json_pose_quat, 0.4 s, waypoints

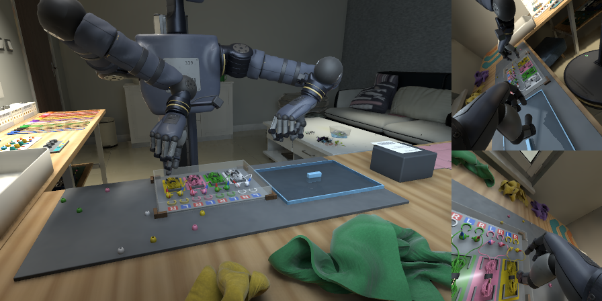R 445 -88 74, 5 -14 -99, 90 -42 11, 24, tips 15 20 125, 15 74 126, 6 44 74, -10 41 66, -21 39 60. L 441 239 104, 0 0 -100, -2 100 0, 11, tips 17 -28 107, 17 -65 108, 7 -44 74, -10 -40 66, -21 -39 59. Base. Camera 1110 -147 324, -91 28 -30, 29 96 -2
{"right": {"position": [0.445, -0.088, 0.074], "rotation": [0.074, 0.842, 0.535, -0.016], "gripper": 0.024, "thumb": [0.015, 0.020, 0.125], "index": [0.015, 0.074, 0.126], "middle": [0.006, 0.044, 0.074], "ring": [-0.010, 0.041, 0.066], "little": [-0.021, 0.039, 0.060]}, "left": {"position": [0.441, 0.239, 0.104], "rotation": [0.002, 0.009, -1.000, 0.001], "gripper": 0.011, "thumb": [0.017, -0.028, 0.107], "index": [0.017, -0.065, 0.108], "middle": [0.007, -0.044, 0.074], "ring": [-0.010, -0.040, 0.066], "little": [-0.021, -0.039, 0.059]}, "base": [0.000, 0.000, 0.000]}

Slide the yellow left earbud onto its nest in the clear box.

{"right": {"position": [0.479, -0.087, 0.073], "rotation": [-0.036, 0.624, 0.779, 0.047], "gripper": 0.013, "thumb": [0.015, 0.026, 0.125], "index": [0.015, 0.065, 0.126]}, "left": {"position": [0.441, 0.238, 0.105]}}
